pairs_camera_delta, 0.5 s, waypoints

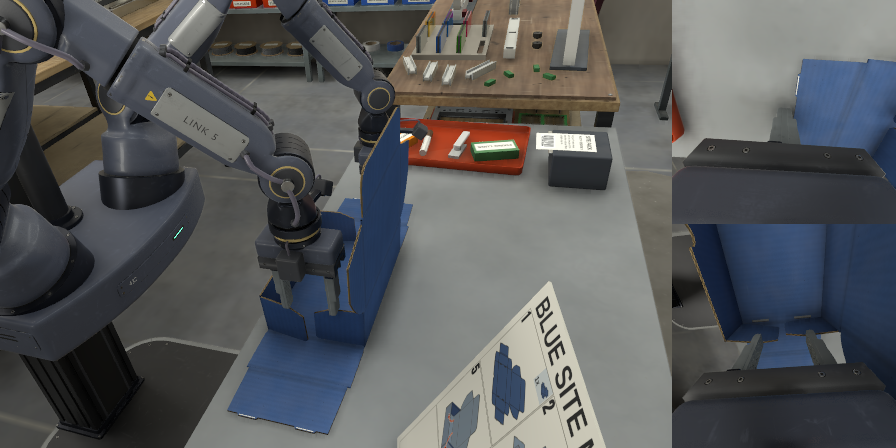R -38 113 786, 11 82 57, 95 9 -31, 62. L 92 -66 1143, 9 82 57, -30 56 -77, 0. Base. Camera 618, -9 -82 -57

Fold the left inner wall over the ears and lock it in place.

R: position x=+0 y=+9 z=+6 rotation rx=+0.2 ry=-0.4 rz=+0.7 grip=+2 | L: position x=-3 y=+1 z=-10 rotation rx=-6.4 ry=-0.6 rz=+1.9 | base forward=+0 left=+0 turn_left=+0.0
